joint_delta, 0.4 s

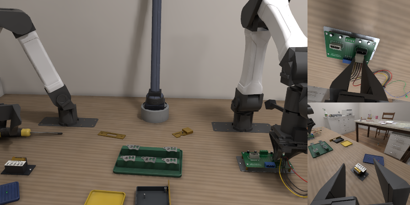R joints -58 19 128 71 19 38, 309 -378 120, 70 67 -25, 72 -67 18, 75. L joints -12 2 120 53 87 -11, 300 349 41, 9 -3 -100, -1 100 -3, 23. Camera 1006 70 484, -92 -7 -39, -7 100 0

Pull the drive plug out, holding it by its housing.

L498504491513498499499
